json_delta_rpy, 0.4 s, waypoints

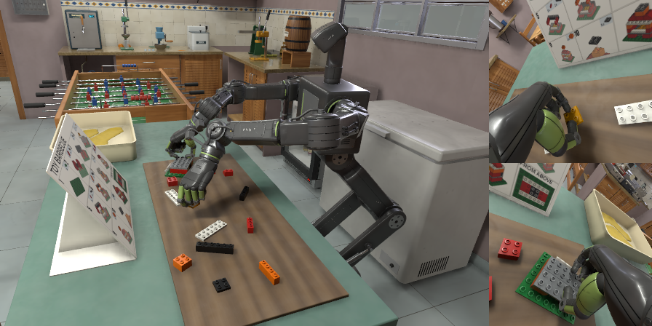R 596 32 53, 0 -1 -100, 97 -25 0, 14, tips 17 26 107, 17 67 109, 6 44 74, -10 40 66, -22 39 60. L 571 356 49, 0 -1 -100, -71 -71 1, 8, tips 17 -31 107, 18 -62 107, 6 -45 63, -10 -43 56, -22 -42 51. Base. Camera 606 1221 581, -19 -89 -42, -98 19 4

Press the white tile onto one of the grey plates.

{"right": {"position": {"x": 0.2, "y": 0.3, "z": 2.3}, "rotation": {"roll": 0.1, "pitch": 0.0, "yaw": 0.0}, "thumb": {"thumb_x": 0.0, "thumb_y": 0.2, "thumb_z": -0.8}, "index": {"index_x": 0.0, "index_y": -0.4, "index_z": -0.4}, "middle": {"middle_x": 0.0, "middle_y": -0.4, "middle_z": -0.4}, "ring": {"ring_x": 0.0, "ring_y": 0.1, "ring_z": -0.7}, "little": {"little_x": 0.2, "little_y": 0.0, "little_z": 0.0}}, "left": {"position": {"x": 0.0, "y": 0.3, "z": -1.0}, "rotation": {"roll": 0.0, "pitch": 0.1, "yaw": 0.0}, "grip": 0.00, "thumb": {"thumb_x": 0.8, "thumb_y": -3.9, "thumb_z": -2.7}, "index": {"index_x": 1.0, "index_y": 5.2, "index_z": -2.8}, "middle": {"middle_x": 0.0, "middle_y": 0.0, "middle_z": -0.1}, "ring": {"ring_x": -0.1, "ring_y": -0.3, "ring_z": -0.1}, "little": {"little_x": 0.4, "little_y": 0.0, "little_z": -0.1}}, "base": {"forward": -0.2, "left": 0.1, "turn_left": 0.0}}
